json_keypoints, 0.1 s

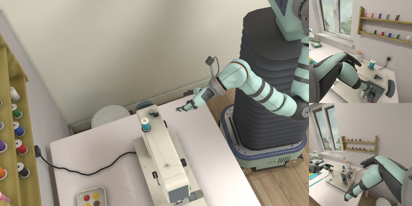R 419 -63 562, -11 75 -65, 96 25 13, 81, tips 13 -10 103, 18 89 104, 3 90 105. L 515 355 357, 68 -43 -60, -54 -84 0, 37, tips 13 -5 105, 13 -73 106, 5 -37 63. Camera 603 1044 1298, 0 -60 -80, -98 14 -11
{"right": {"points": [431.6, -153.3, 640.1, 370.5, -75.1, 555.9, 467.2, -50.4, 568.9], "thumb": [12.6, -10.3, 103.3], "index": [17.8, 89.0, 104.3], "middle": [3.4, 89.6, 105.3]}, "left": {"points": [433.9, 406.5, 428.8, 499.6, 330.6, 357.2, 530.2, 378.5, 357.2], "thumb": [12.8, -5.2, 104.8], "index": [12.7, -72.6, 105.5], "middle": [4.8, -36.7, 62.6]}}

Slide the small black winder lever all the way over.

{"done": true}
